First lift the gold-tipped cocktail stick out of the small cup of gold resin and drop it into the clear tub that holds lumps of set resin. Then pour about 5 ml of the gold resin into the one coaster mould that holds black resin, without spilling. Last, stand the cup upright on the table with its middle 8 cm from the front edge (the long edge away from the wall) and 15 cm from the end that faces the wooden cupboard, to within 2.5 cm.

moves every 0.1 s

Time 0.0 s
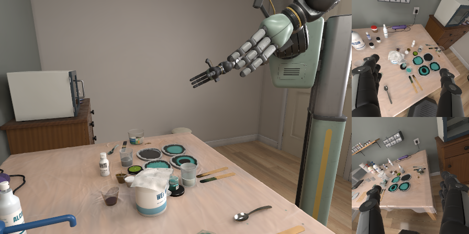C514 R536523564424531443452534581126t500425645i523574647m500574647r477574647e656492644 L542499395423561516510487599126t500576645i523426647m500426647r477426647e575401427

R501499500 L501500500
Li500498499r500498499
L501499499i500490495r500490495
Li500486493r500486493
Li500480489r500480489
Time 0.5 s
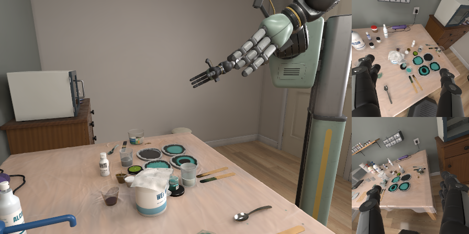C514 R536523564424531443452534581126t500425645i523574647m500574647r477574647e656492644 L542499395423561516510487599126t500576645i523415642m500426647r477415642e575401427

Li500485491r500485491
Li500487491r500487491
Li500491493r500491493
hold
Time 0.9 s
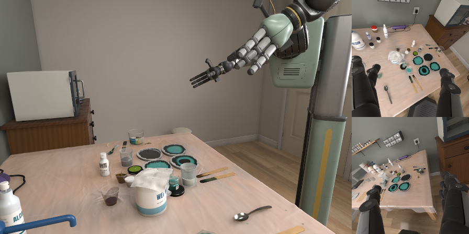C514 R536523564424531443452534581126t500425645i523574647m500574647r477574647e656492644 L542499395423561516510487599126t500576645i523399631m500426647r477399631e575401427

hold
hold
L501501498500499499500
L500503495500496498500
L499504491500494497500
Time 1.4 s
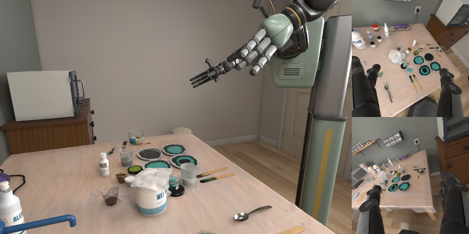C514 R536523564424531443452534581126t500425645i523574647m500574647r477574647e656492644 L542500394423563514507487599126t500576645i523398630m500426647r477398630e574402428

L498505488499492496500
L497506484499489494500
L498507481499486493500
L498508478498484494500
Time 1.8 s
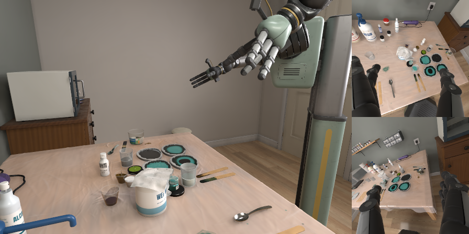C514 R536523564424531443452534581126t500425645i523574647m500574647r477574647e656492644 L541503387428569501491488599126t500576645i523398630m500426647r477398630e567403432

L498508475496483494500
L498507472495482494500e469514520
L498506470494480495500e465518522
L498505469493479496500e466520524
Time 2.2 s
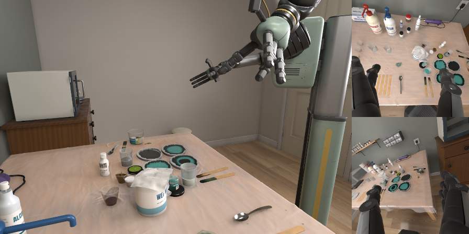C514 R536523564424531443452534581126t500425645i523574647m500574647r477574647e656492644 L539506374437574477463497593126t500576645i523398630m500426647r477398630e555409440

L499502469491479498500e466523525
L498499469489480500500e466527525
L497496470488482502500e466531526
L495494471486483503500e467537527
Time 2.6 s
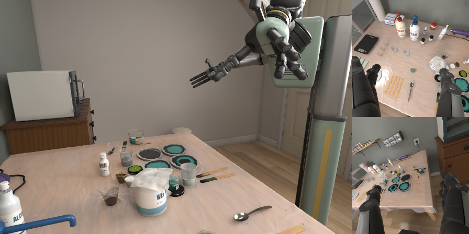C514 R536523564424531443452534581126t500425645i523574647m500574647r477574647e656492644 L538506360449569449437510577126t500576645i523398630m500426647r477398630e540420450

L493491474485485505500e469541526
L490490478485489507500e470543524
L487490482485492509500e473547523
L485490487486495510500e476551523
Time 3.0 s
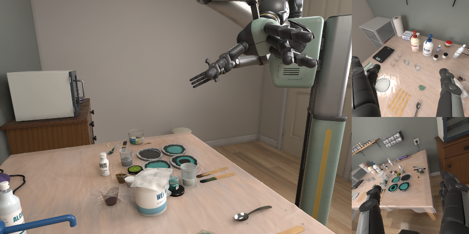C514 R536523564424531443452534581126t500425645i523574647m500574647r477574647e656492644 L533501350453550427423518561126t500576645i523398630m500426647r477398630e528438460

L482491492487499510500e480552521
L480493497488503511500e484552519
L479497502490505511500e486554517
L479501506493508510500e492554516
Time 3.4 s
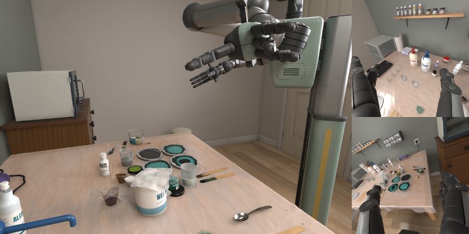C514 R536523564424531443452534581126t500425645i523574647m500574647r477574647e656492644 L523498348445528422422517561126t500576645i523398630m500426647r477398630e520460467

L480504510495510508500e495552513
L481508513497511507500e498552512
L483511515499511507500e501547512
L486513517501512506500e503542509
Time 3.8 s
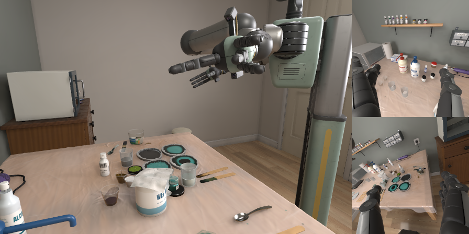C514 R536523564424531443452534581126t500425645i523574647m500574647r477574647e656492644 L513501354430518431431512572126t500576645i523398630m500426647r477398630e519483472

L489514517502512504500e505537505
L491515516504511502500e505530505
L493516515505510501500e506527505
L496515514504509501500e505522502
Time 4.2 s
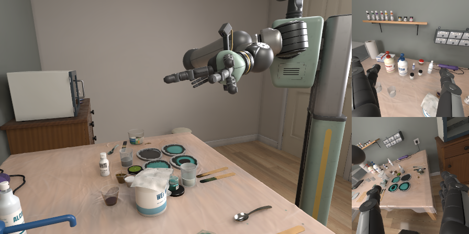C514 R536523564424531443452534581126t500425645i523574647m500574647r477574647e656492644 L508509363419519444444505583126t500576645i523398630m500426647r477398630e521499474

L498514512504508501500e505519501
L499511510504506500500
L499509508503505500500
L500505504502503500500
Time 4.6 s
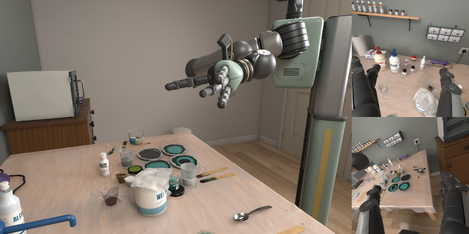C514 R536523564424531443452534581126t500425645i523574647m500574647r477574647e656492644 L507514368414521454453501588126t500576645i523398630m500426647r477398630e523506474

L501502501
hold
hold
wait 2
L502499499
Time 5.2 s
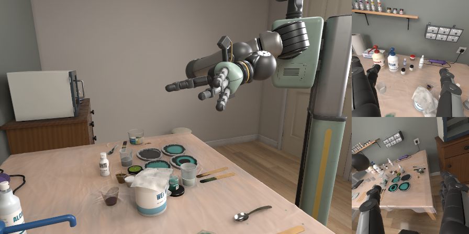C514 R536523564424531443452534581126t500425645i523574647m500574647r477574647e656492644 L507515368413521455454500589126t500576645i523398630m500426647r477398630e524508474

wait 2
L501499499
hold
L501499499
hold
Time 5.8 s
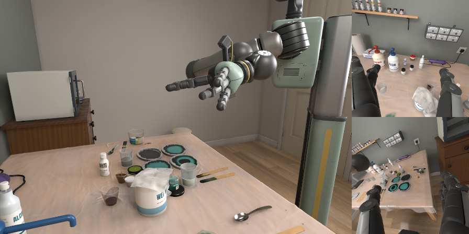C514 R536523564424531443452534581126t500425645i523574647m500574647r477574647e656492644 L507515368413521455454500589126t500576645i523398630m500426647r477398630e524508474

L502499498
L504498495500499500500
L506497492501498500500
L507495489501498500500
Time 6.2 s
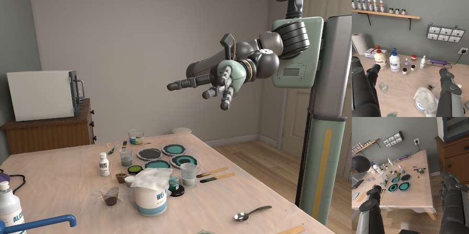C514 R536523564424531443452534581126t500425645i523574647m500574647r477574647e656492644 L508514366414522453452499588126t500576645i523398630m500426647r477398630e524510473

L509494487501497500500
L510492485502496501500
L511490483502496501500e504518483
L513488481501496501500e507522479
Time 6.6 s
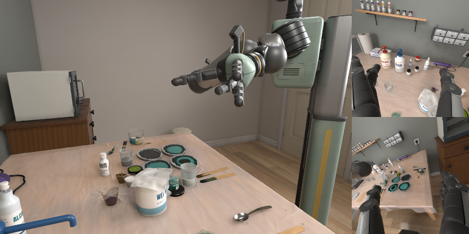C514 R536523564424531443452534581126t500425645i523574647m500574647r477574647e656492644 L513510359417523449448497585126t500576645i523398630m500426647r477398630e526518466

L513485481501496501500e508522478
L513482480501495501500e510524476
L512480481501495501500
L510477483501495501500
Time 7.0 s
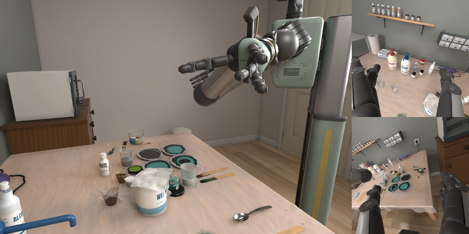C514 R536523564424531443452534581126t500425645i523574647m500574647r477574647e656492644 L518503351420523444442495581126t500576645i523398630m500426647r477398630e531529455

L509474484501495501500
L506472486501496501500e520522465
L503470490500497502500e522520463
L500470494500497502500e524518463
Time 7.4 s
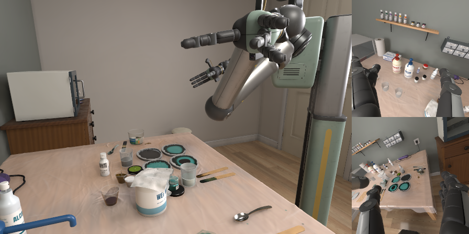C514 R536523564424531443452534581126t500425645i523574647m500574647r477574647e656492644 L519491345424523440437493577126t500576645i523398630m500426647r477398630e540539438

L496470498500497501500e527516462
L492471502500498500500e528512461
L488472506500498500500
L484475510500498500500
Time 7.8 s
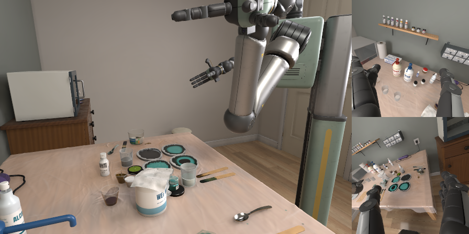C514 R536523564424531443452534581126t500425645i523574647m500574647r477574647e656492644 L515479347426524437434493575126t500576645i523398630m500426647r477398630e554545420

L480480515500499500500
L473486521499500500500e529499466
L468492526498501500500
L466500530
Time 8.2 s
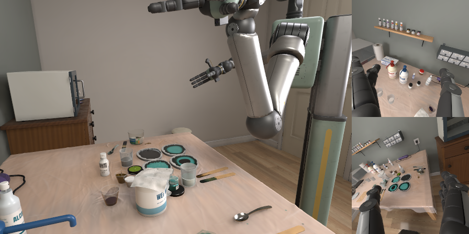C514 R536523564424531443452534581126t500425645i523574647m500574647r477574647e656492644 L502474356427523436433495574126t500576645i523398630m500426647r477398630e567545404

L467508532499502501500
L467516534499504500500
L470523535499504499500
L473529535500504499500
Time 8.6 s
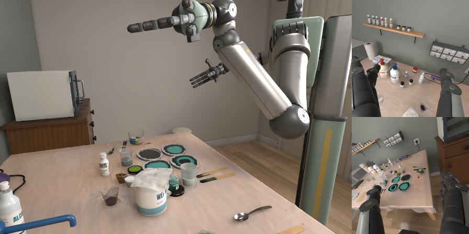C514 R536523564424531443452534581126t500425645i523574647m500574647r477574647e656492644 L487483372425523438436497577126t500576645i523398630m500426647r477398630e580541392

L477535533502505498500
L481539531502505498500
L482542533500507500500
L485543534499509502500
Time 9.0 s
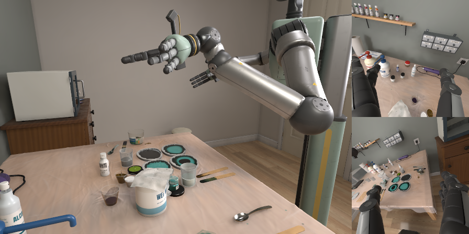C514 R536523564424531443452534581126t500425645i523574647m500574647r477574647e656492644 L477501386420525446443497582126t500576645i523398630m500426647r477398630e589535384

L490543533499510503500e514503500
L495541531499509503500e513507503
L500538527500508503500e514505501
L504534522501506502500e514501498
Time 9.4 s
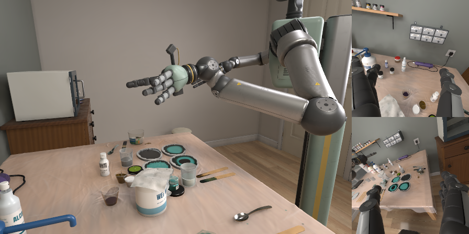C514 R536523564424531443452534581126t500425645i523574647m500574647r477574647e656492644 L475519399412521456455496589126t500576645i523398630m500426647r477398630e595535383

L507531518501505501500e512499498
L508526515501504501500e511498498
L508521511501503501500e509498498
L507516508500503501500e507498498
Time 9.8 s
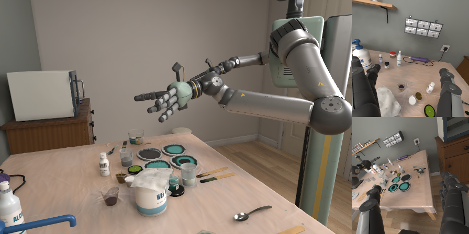C514 R536523564424531443452534581126t500425645i523574647m500574647r477574647e656492644 L478531405410520462460494591126t500576645i523398630m500426647r477398630e600534382

L505511505e504499498
L503506503
hold
hold
hold
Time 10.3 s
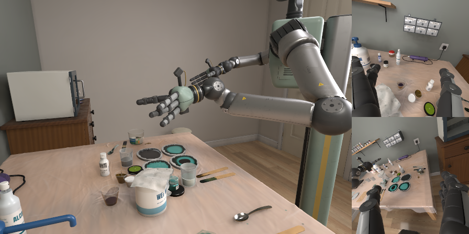C514 R536523564424531443452534581126t500425645i523574647m500574647r477574647e656492644 L479533406409519463461494592126t500576645i523398630m500426647r477398630e601534382

L499502502499503498500t500497500m500503500
L496505504497506495500t500493500m500507500
L494508505494508492500t500491500m500509500
L492511507493510489500t500490500m500510500
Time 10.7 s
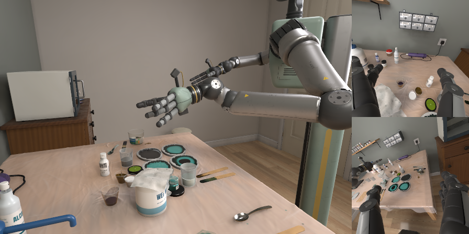C514 R536523564424531443452534581126t500425645i523574647m500574647r477574647e656492644 L477535408408524468468501595119t500569645i523398630m500433647r477398630e602529378

L491514507492512488500t500490500m500510500e502478487
L491514507492512488500t500492500m500511500e499483490
L491514508493512488500t500494500m500511500
L491514508492512488500t500494500m500511500e490501501
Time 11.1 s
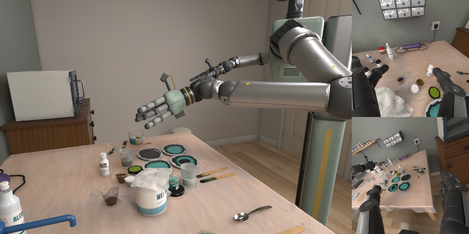C514 R536523564424531443452534581126t500425645i523574647m500574647r477574647e656492644 L472542411409538481486516598096t500560646i523398630m500446647r477398630e601521373

L491514508492511488500t500494499m500511498e486508505
L491514508492511488500t500493499m500511494e481509507
L491514508492512488500t500492499m500511490e477506506
L491514508493512487500t500491500m500511487e474504505
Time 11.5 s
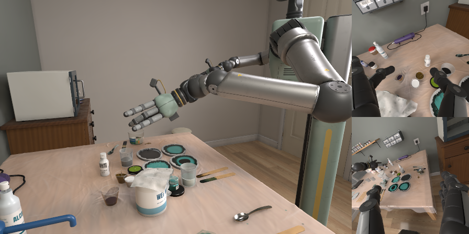C514 R536523564424531443452534581126t500425645i523574647m500574647r477574647e656492644 L468549415415551490506529596074t500552645i523398630m500461641r477398630e594525376

L491514508492512487500t500491497m500510489e470500506
L491514508492512488500t500491494m500504494
L491516509492512488500t500491490m500503497
L490516509492511488500t500491488
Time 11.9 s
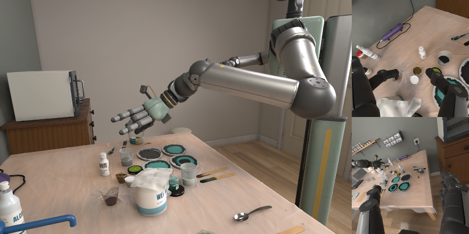C514 R536523564424531443452534581126t500425645i523574647m500574647r477574647e656492644 L464556418425566498529536588054t500541640i523398630m500469631r477398630e581521377

L490516509493511488500t500490489
L490516509493511488500t500493497m500504499
L491518508492511488500t500494503i500502502m500514496r500502502
L491519507492511488500t500504502i500500499m500500501r500500499
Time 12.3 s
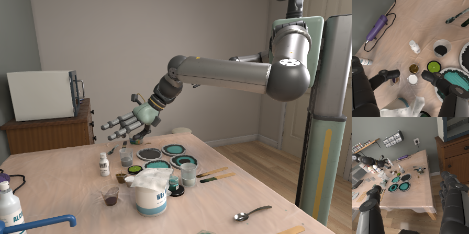C514 R536523564424531443452534581126t500425645i523574647m500574647r477574647e656492644 L459564422438578500550539577039t500531632i523398630m500475629r477398630e565511378

L490521507493511489500t500500497
L490524508493512489500t500501497m500496501
L492526509493511490500t500498497i500498498m500497500r500498498
L493526508494509491500i500498498m500498500r500498498e477511524
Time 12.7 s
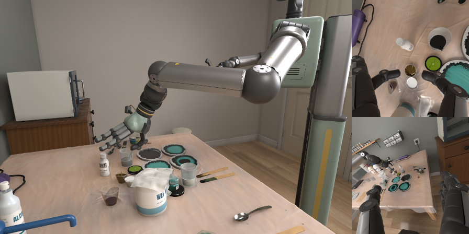C514 R536523564424531443452534581126t500425645i523574647m500574647r477574647e656492644 L455575424452588501568537563041t500532630i523402633m500473630r477402633e554515388

L495522506496506494500e484507517
L498514503498503497500
L501506501i500498498r500498498
hold
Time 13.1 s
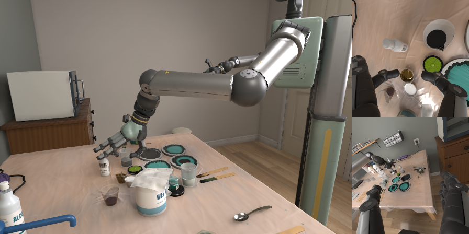C514 R536523564424531443452534581126t500425645i523574647m500574647r477574647e656492644 L453583426458591500574534558042t500531629i523403634m500471630r477403634e550517392

hold
hold
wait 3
L501498501
hold
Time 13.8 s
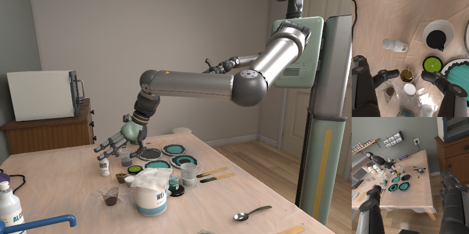C514 R536523564424531443452534581126t500425645i523574647m500574647r477574647e656492644 L453583426458591500574534558042t500531629i523404635m500471630r477404635e550518392

hold
L501499500
hold
L500500499t500496500i500493494m500503500r500493494
L497503498t500494500m500507500
L495506498m500505500
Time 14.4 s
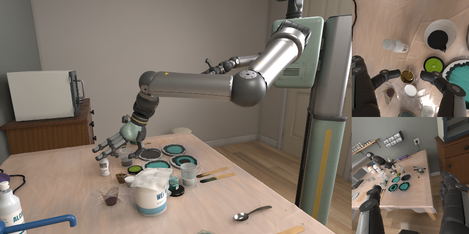C514 R536523564424531443452534581126t500425645i523574647m500574647r477574647e656492644 L452584426458591500574534558035t500528629i523401632m500475630r477401632e549518393

L495509497499499500500t500496500m500505500
L496509497t500497500m500505500
L497509498
L498507498t500497499
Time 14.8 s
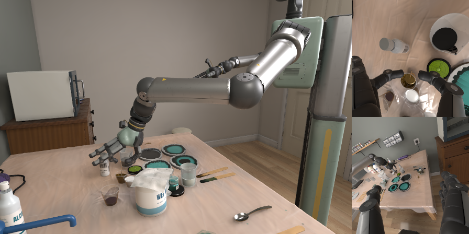C514 R536523564424531443452534581126t500425645i523574647m500574647r477574647e656492644 L450589424458591499574535558027t500524629i523399631m500480630r477399631e548519395

L499506499t500497499
L499504499t500501500
Lt500498499i500500499m500507498r500499499
Lt500499500i500498498m500500501r500498498
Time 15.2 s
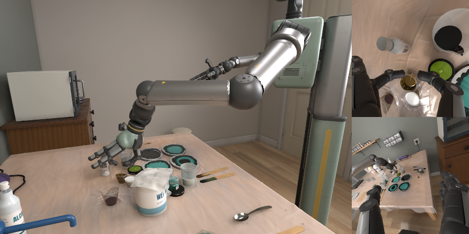C514 R536523564424531443452534581126t500425645i523574647m500574647r477574647e656492644 L449590424458591499574535558022t500523629i523401632m500483630r477400631e548520396

Lt500498499i500498498m500502499
Lt500498500i500497498m500497501r500497497
Lt500497500i500497497m500503500r500498498
L502499500t500495501i500497497m500504501
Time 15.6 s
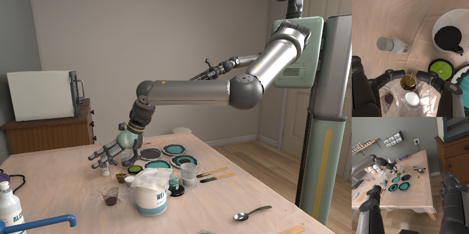C514 R536523564424531443452534581126t500425645i523574647m500574647r477574647e656492644 L449590424458591499574535558020t500521629i523399631m500484630r477400632e548520396

Lt500495500
L502498500t500495500m500505500
Lt500496500m500505500r500497497
Lt500496500m500505500
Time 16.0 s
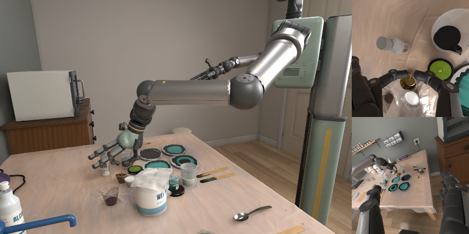C514 R536523564424531443452534581126t500425645i523574647m500574647r477574647e656492644 L450590424458591499574535558009t500516629i523397629m500489631r477401632e548520395

Lt500496500m500505500
Lt500496500m500505500
Lt500496500m500505500
Lt500495500m500503500
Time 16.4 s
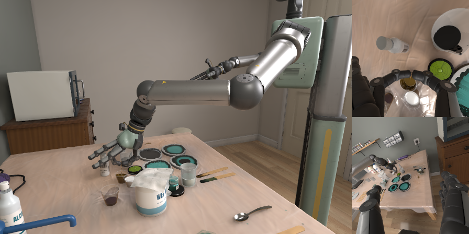C514 R536523564424531443452534581126t500425645i523574647m500574647r477574647e656492644 L450590424458591499574535558000t500512630i523397629m500494631r477401632e548520395

Lt500500499m500501499
Lt500499498i500502502m500504497r500498498
Li500506505m500505496r500501501
Lt500497498m500505497r500503502
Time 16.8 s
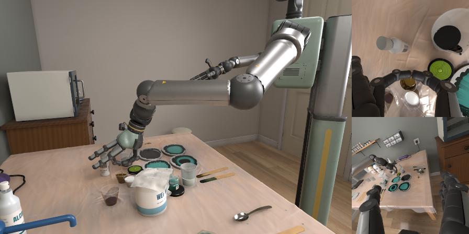C514 R536523564424531443452534581126t500425645i523574647m500574647r477574647e656492644 L450590424458591499574535558000t500512629i523401632m500495630r477402634e548520395

L501495500i500506505m500504498r500503502
L501488500i500506505r500503502
L501480500i500507505r500505504
L501474500r500506504
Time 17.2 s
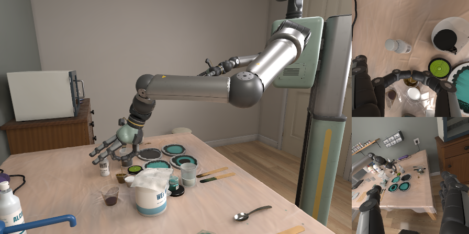C514 R536523564424531443452534581126t500425645i523574647m500574647r477574647e656492644 L449584424458591499573535558000t500511629i523408638m500495630r477407637e548519395

L501475500t500498499i500503502r500504503
L501480500i500503502r500501500
L501487501r500501500
hold
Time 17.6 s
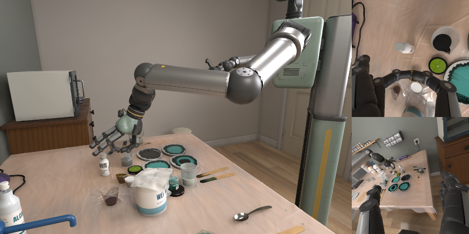C514 R536523564424531443452534581126t500425645i523574647m500574647r477574647e656492644 L449577424458591499574535558000t500511629i523411640m500495630r477410639e547516394

L501498500r500503502
hold
hold
L501496503501500500500
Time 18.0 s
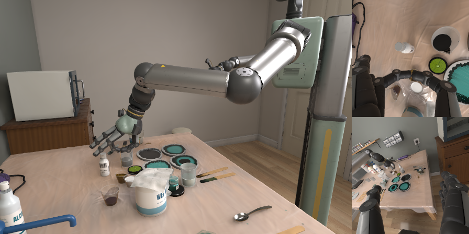C514 R536523564424531443452534581126t500425645i523574647m500574647r477574647e656492644 L449577424458591499574535558000t500511629i523412640m500495630r477413641e547516394

L501492509
L501486519502500500500
L501481528504501499500e488497512
L500479538506501499500e484491513
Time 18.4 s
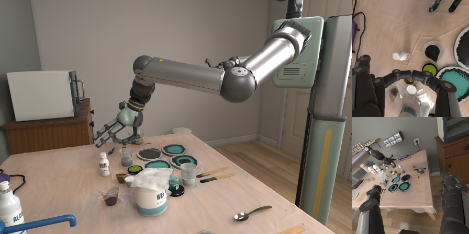C514 R536523564424531443452534581126t500425645i523574647m500574647r477574647e656492644 L449571434459591504574531559000t500511629i523412640m500495630r477413641e544516397

L500479544506501498500e481486514
L501482547506501498500e480485516
L500485549507501498500e481485517
L500491551508501498500e482488519
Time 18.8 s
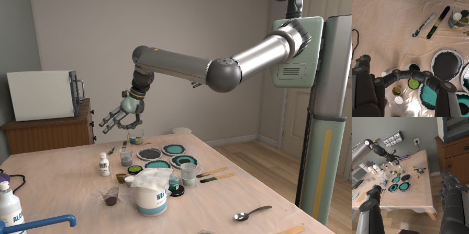C514 R536523564424531443452534581126t500425645i523574647m500574647r477574647e656492644 L448564455461591513576523561000t500511629i523412640m500495630r477413641e536509403

L500495550507501498500e484496523
L500497551507501498500
L500498551507501498500
L500500550507501499500
